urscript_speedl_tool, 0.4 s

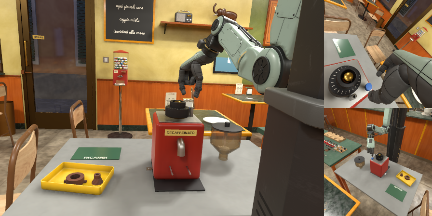R 114 111 857, 0 100 0, -62 0 79, 31, tips 20 19 149, 20 86 150, 8 52 90, -13 48 80. Camera 418, 1 21 98, 100 -5 0

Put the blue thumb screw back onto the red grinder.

speedl(in_tool([-0.012, 0.003, 0.034, 0.00, 0.00, -0.30]), a=5)
rq_move(222)
set_thumb([0.002, 0.029, -0.005])
set_index([0.006, -0.032, -0.007])
set_middle([-0.001, -0.001, -0.008])
set_ring([0.000, -0.001, -0.004])
